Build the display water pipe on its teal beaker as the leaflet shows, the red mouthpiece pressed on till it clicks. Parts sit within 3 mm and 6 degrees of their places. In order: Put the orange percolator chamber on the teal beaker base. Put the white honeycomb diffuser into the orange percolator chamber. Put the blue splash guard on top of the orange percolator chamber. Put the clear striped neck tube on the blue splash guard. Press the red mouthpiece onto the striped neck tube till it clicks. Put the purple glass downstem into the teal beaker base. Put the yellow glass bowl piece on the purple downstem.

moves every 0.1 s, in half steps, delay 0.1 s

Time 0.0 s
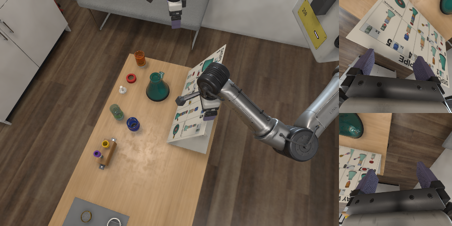C567 R498680443500600500488500599094e551666497 L527680333500600500487500599094e591666295

hold
R500496500 L500496500
R500484500e500484500 L500484500e500484500
R500468500e500466500 L500468500e500466500
R498454499e500454500 L498454499e500454500
R500446500e498452499 L500446500e497452501
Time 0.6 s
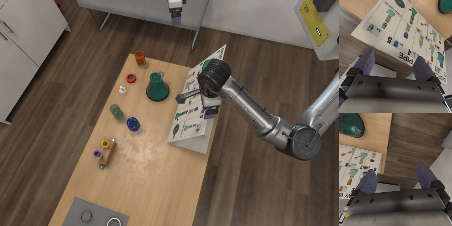C567 R499675443500600500488500599094e551662497 L527674333500600500487500599094e591662295

R500450500e498456499 L500450500e497456501
R500458500e498460499 L500460500e499462502
R500464500e500462500 L500464500e500462500
R500462500e500462500 L500462500e500460500
R500464500e500464500 L500462500e500462500
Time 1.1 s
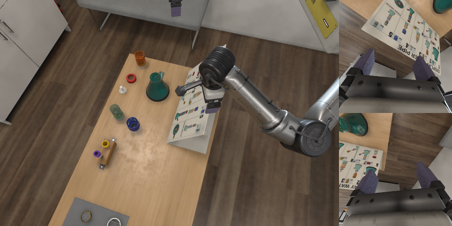C567 R499663443500600500488500599094e551650497 L527662333500600500487500599094e590651295

R500464500e500464500 L500464500e500464500
R500468500e500466500 L500468500e502466501
R500478500e502472501 L500480500e503472499
hold
hold
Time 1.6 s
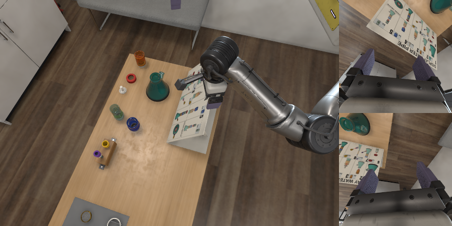C567 R498655443500600500488500599094e551641497 L527654333500600500487500599094e591641295

hold
hold
hold
R500500500 B501500502
B504498507
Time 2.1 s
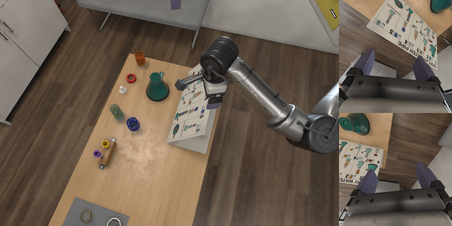C567 R498655443500600500488500599094e551641497 L527655333500600500487500599094e591641295

B510495516
B516493526
B521490535
B526487544
B531483551
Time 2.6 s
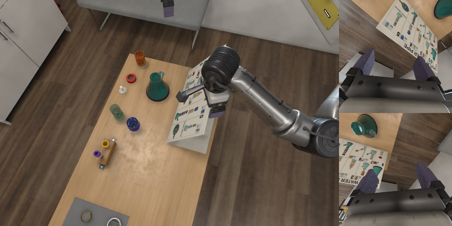C567 R489656431500600500479500598094e539641491 L527655324500600500478500598094e594641292

L498498499 B534479558
B538476564
B541472570
B542466574
B542462577
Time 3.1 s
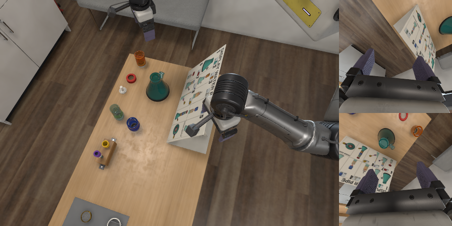C567 R468655400500600500456500590094e505641470 L531654305500600500456500590094e603641289

B542459580
B540455582
B537452582
B534452580
B530452578
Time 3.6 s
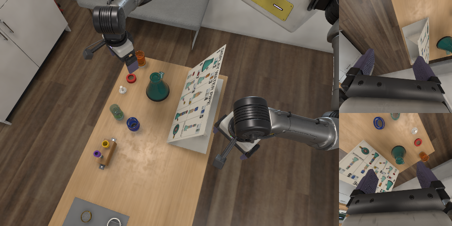C567 R453655364500600500431500573094e467641441 L541655292500600500431500572094e615641297

B525452576
B521453572
B517456566
B513460561
B509465554
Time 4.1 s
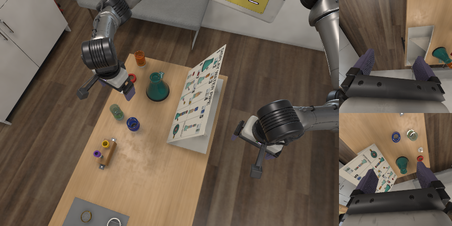C567 R452655336500600500414500552094e444641413 L556655290500600500414500551094e625641315

B506470547
B505475538
B503481530
B501487521
B501493511
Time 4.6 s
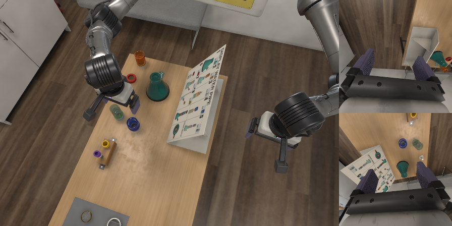C567 R456655324500600500407500538094e436641397 L566654295500600500407500538094e631641331

hold
hold
hold
hold
hold
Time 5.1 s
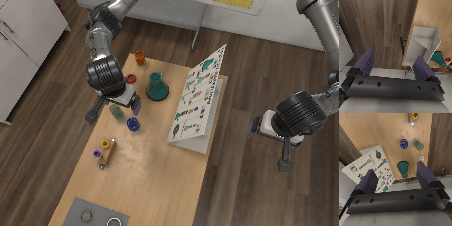C567 R457656323500600500407500537094e435641395 L567655295500600500407500537094e631641333

R498510520500502500482e483506518
R497524542e462506539
R495538566500504500500e444502558
R494546579500506500500e434492573
R496552589501506498500e431484583
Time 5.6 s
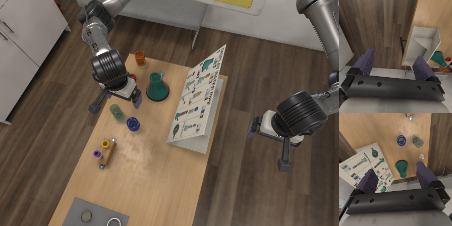C567 R456661334499600499408500539094e428642403 L567655295500600500407500537094e631641333

R495556596501506498500e436482586
R494556597501506498500e448496585
R495556596501506498500
R496558594501508498500
R493558595501508498500
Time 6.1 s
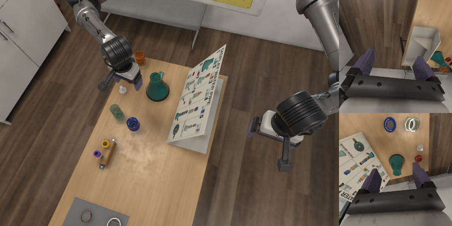C567 R455677359500600499410500544076e413641426 L567655295500600500407500537094e631641333

R492556596500506500500
R493556595500506500500
R496556594503508499500
R496556594503508499500
R494556593500506500500
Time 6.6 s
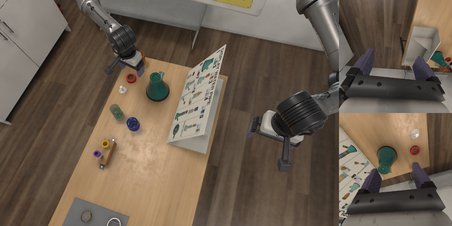C567 R453692385500600500414500551076e407644449 L567655295500600500407500537094e631641333

R493558595500506500500
R495556596500508500500
R496556594500508500500
R496558594500508500500
R495558591500508500500
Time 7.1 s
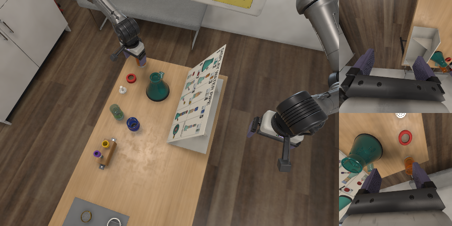C567 R452708410500600500417500556076e405641472 L567655295500600500407500537094e631641333

R495554587500508500500
R497550579500506500500
R498542556500504500500
R498532533501504498500
R498518512
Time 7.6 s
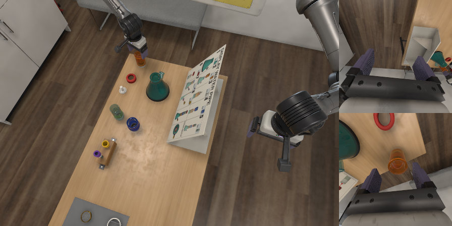C567 R451721430500600500421500561076e406636486 L567655295500600500407500537094e631641333

R500506504
hold
R500500500
R501502498
R501516498499498502500
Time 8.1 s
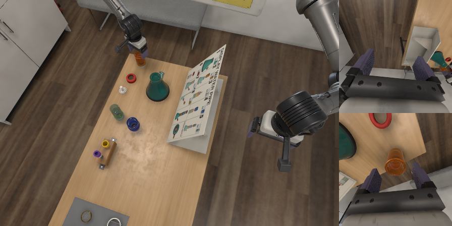C567 R451723431500600500421500562076e407636486 L567655295500600500407500537094e631641333

R500530500501498503500
R500540500
R501542498
R498538499
R500528500
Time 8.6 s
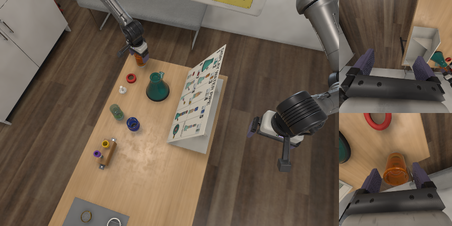C567 R451732431499600500421499561076e407641484 L567655295500600500407500537094e631641333

R500516500
hold
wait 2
R500498500500500500471
hold
R500500500
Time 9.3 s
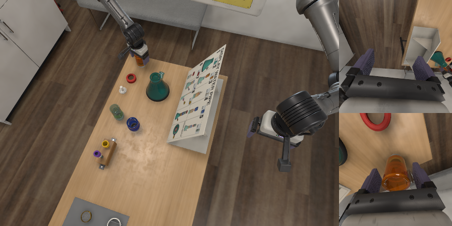C567 R451734431499600500421499561076e408644483 L567655295500600500407500537094e631641333

hold
hold
hold
hold
hold
R502492497500502500495
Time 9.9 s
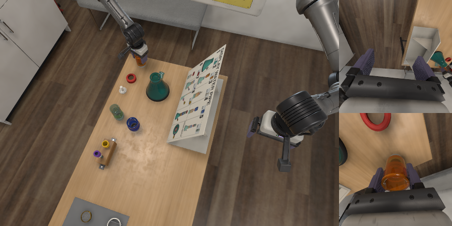C567 R451734431499600500421499561051e408644483 L567655295500600500407500537094e631641333

R503476490500504500500
R505460475500512500500
R509448455500520500500
R517436441500526500500
R519424437500532500500
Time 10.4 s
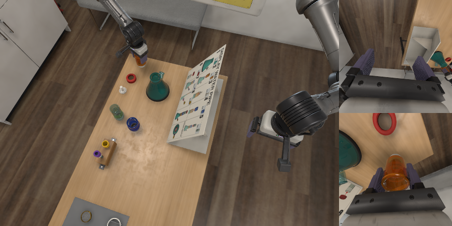C567 R453725424499600500428499570051e407643482 L567655295500600500407500537094e631641333

R518416439500534500500e496502459
R521414443498534499500e495500456
R524414445498534499500e498504451
R530416446500534500500
R540426440500534500500
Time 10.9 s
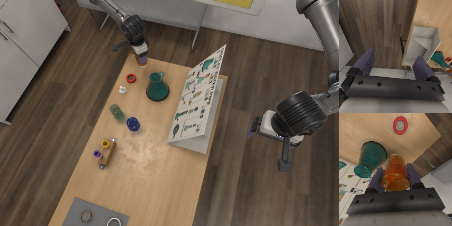C567 R459702408500600500454500589051e406644471 L567655295500600500407500537094e631641333

R552444433500534500500
R558468429500532500500
R559492432500530500500
R547510448500524500500
R529520468500514500500
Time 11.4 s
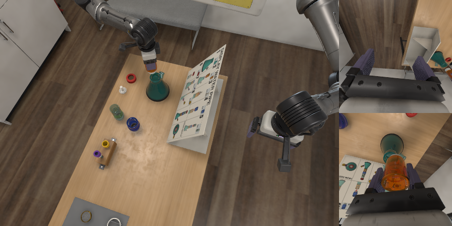C567 R473693390500600500482500598051e411655446 L567655295500600500407500537094e631641333

R512520486498508499500
hold
R500502500500500500500
hold
hold
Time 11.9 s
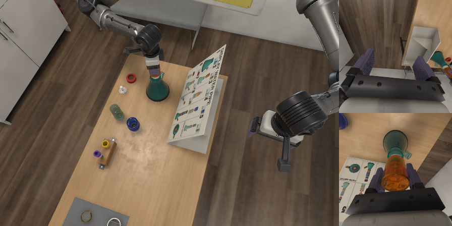C567 R475696388500600500487500599051e414659441 L567655295500600500407500537094e631641333

R500500500
R498506499
R498510499
R497510501
R497510501
R498510499
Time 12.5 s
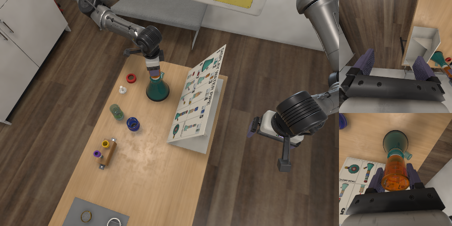C567 R475698387500600500487500599051e414660441 L567655295500600500407500537094e631641333

R500510500
R500508500
R500508500
R500510500e498498499
R500510500
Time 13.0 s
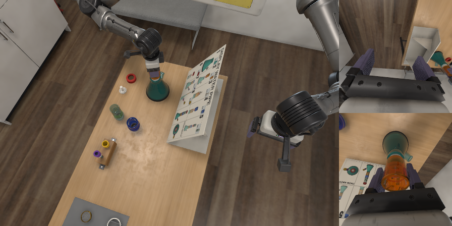C567 R475700387500600500487500599051e415661442 L567655295500600500407500537094e631641333

R500510500
R500510500
R500510500
R500508500
R500510500
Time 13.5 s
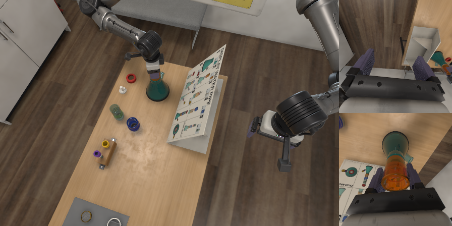C567 R475704387500600500487500599051e415661442 L567655295500600500407500537094e631641333

hold
hold
R500502500500500500521
hold
hold
hold
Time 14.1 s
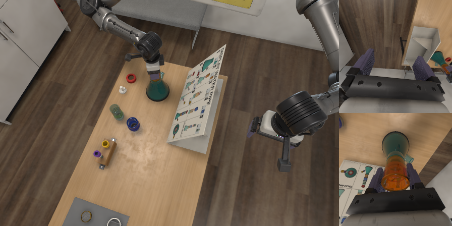C567 R475705388500600500487500599052e415661443 L567655295500600500407500537094e631641333

hold
hold
R500498500
R500482500
R500462500
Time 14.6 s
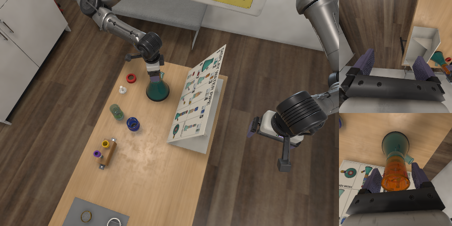C567 R475705388500600500487500599072e415662443 L567655295500600500407500537094e631641333

R497454498
R489452499499502497500
R470464497499508490500
R445480497499514486500
R424498496498518478500
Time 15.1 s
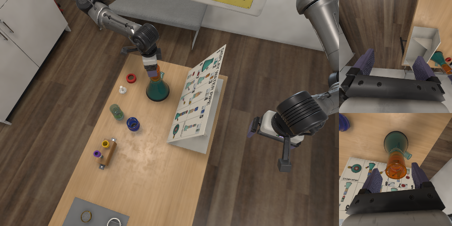C567 R472694387503600499490501599072e412656444 L567655295500600500407500537094e631641333

R411512496496520475500
R410530498497522473500
R416546499497522473500
R428564498495524472500
R439578503495524472500
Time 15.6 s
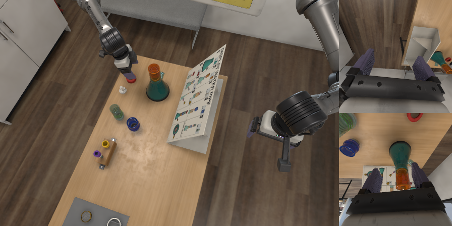C567 R450699386525597495509503600072e407648464 L567655295500600500407500537094e631641333

R447586505497522473500e503506527
R451586505496522475500
R454582504496522475500
R460576505497520477500
R474562501498516483500
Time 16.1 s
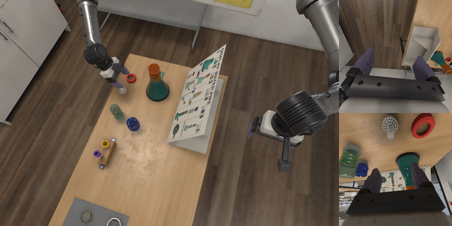C567 R435721387547587483531502595072e408651471 L567655295500600500407500537094e631641333

R488544500499510490500
R497526501498504495500
hold
hold
hold
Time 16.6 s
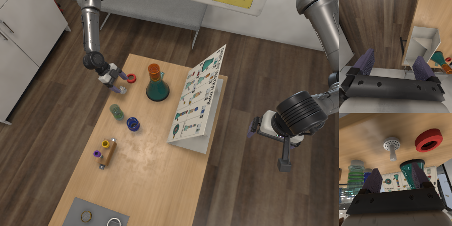C567 R431732388553582478538500592072e410657471 L567655295500600500407500537094e631641333

R500510500499500502468
R500522500
R502526501
R503524499
R500514500
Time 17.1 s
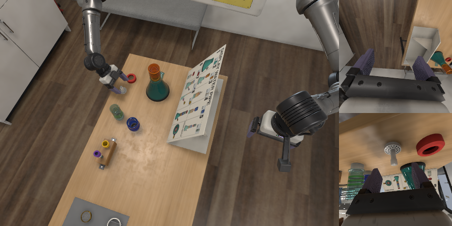C567 R431735388553582478538501592072e411659470 L567655295500600500407500537094e631641333

hold
hold
hold
hold
hold
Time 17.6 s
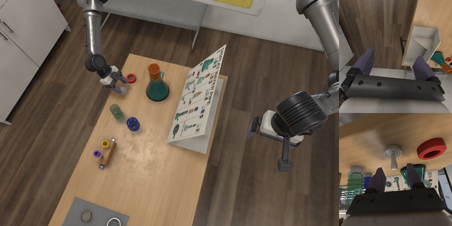C567 R431737388552582478538501592048e412660470 L567655295500600500407500537094e631641333

hold
R500500500502500501472
hold
hold
hold
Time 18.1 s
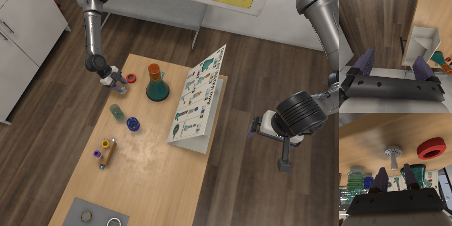C567 R431737388552583478539500592040e412660469 L567655295500600500407500537094e631641333

hold
hold
hold
hold
R500496500
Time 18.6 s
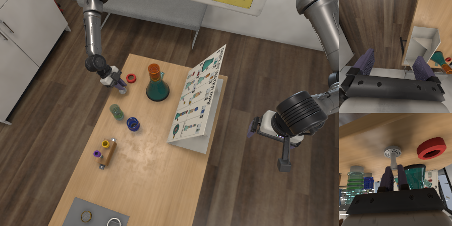C567 R431737388552583478538500592014e412660469 L567655295500600500407500537094e631641333

R502480501
R504458500
R516436500
R532420500
R546412500
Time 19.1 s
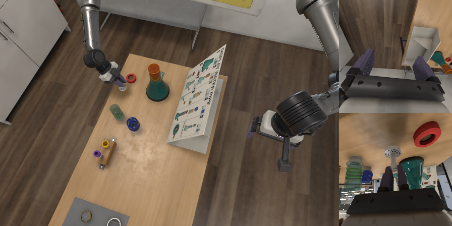C567 R434727388552583478539500592014e410655472 L567655295500600500407500537094e631641333

R550410501
R548408500499500497500
R546404496
R544404495
R544404495
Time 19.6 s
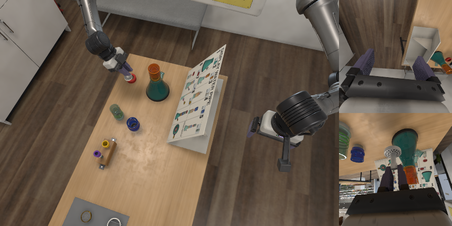C567 R447701387552582478539500592014e407645475 L567655295500600500407500537094e631641333

R549410495
R558416494
R575430494e496496470
R585448495e500510459
R586476498
